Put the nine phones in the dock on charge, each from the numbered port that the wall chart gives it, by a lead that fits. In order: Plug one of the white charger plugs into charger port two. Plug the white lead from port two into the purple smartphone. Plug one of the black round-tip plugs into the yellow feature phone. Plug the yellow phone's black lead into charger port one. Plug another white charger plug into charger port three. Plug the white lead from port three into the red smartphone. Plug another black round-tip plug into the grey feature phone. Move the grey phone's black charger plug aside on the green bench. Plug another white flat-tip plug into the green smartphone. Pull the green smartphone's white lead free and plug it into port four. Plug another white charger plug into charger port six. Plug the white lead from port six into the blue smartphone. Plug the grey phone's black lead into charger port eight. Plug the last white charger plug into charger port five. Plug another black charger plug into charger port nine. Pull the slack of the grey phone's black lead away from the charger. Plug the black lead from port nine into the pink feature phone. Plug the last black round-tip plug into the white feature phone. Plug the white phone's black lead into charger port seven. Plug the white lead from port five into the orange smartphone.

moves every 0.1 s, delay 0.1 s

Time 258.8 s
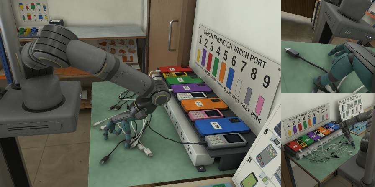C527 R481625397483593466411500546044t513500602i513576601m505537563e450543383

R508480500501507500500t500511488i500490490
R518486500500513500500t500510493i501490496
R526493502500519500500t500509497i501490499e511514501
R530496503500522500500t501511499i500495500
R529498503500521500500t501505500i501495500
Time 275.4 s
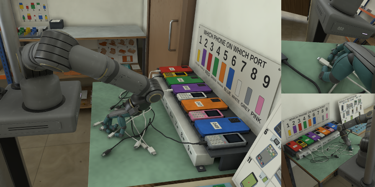C527 R477629408482593468413500550011t514522591i514556592m505536562e451546382

R501500498500507500500
R501501499500507500500
hold
hold
hold
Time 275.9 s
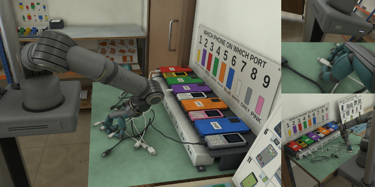C527 R477630407479593469418500557011t514523591i514556592m505536562e450546381

Rt500503500i500497500
Rt500505500i500495500
Ri501495500
Ri501495500
Ri501495500
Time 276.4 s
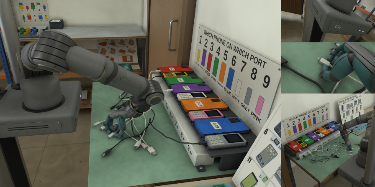C527 R477630407479593469418500557005t515527591i515551592m505536562e450546381

Rt500502500i501495500
Rt500499499i500499499
Rt500501498i500498498m500500498
R500500499m500500497
Rt500503499i500497499
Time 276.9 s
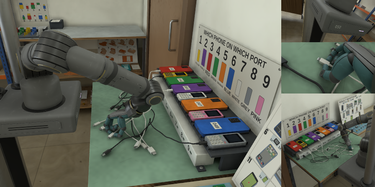C527 R477630407479593469418500557003t515527590i516548591m506536561e450547381

Rt500502500i500498500m500500497
hold
Rm500500498
hold
hold
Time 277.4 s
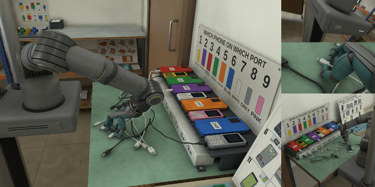C527 R477630407479593469418500557003t515527590i515548592m506536558e450546381

R501491504500498500500t501505499i501495498
R502482507500496500500t501506498i501494497m500500498
R503475511500494500500t501506498e500490505
R503473513500492501500i501494497m500500497
R503474515500489501500
